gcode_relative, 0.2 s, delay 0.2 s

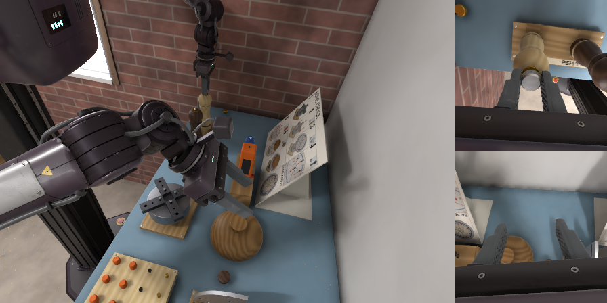R 523 -240 318, 74 0 -67, 0 -100 0, 60. L 375 356 205, 0 1 -100, -15 -99 -1, 24. Base. Camera 481 -518 680, 1 74 -67, 100 6 8

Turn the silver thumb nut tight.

T2 G91 G1 X-0.6 Y0.1 Z-0.1 A-0.2 B0.0 C-24.0 S17.4
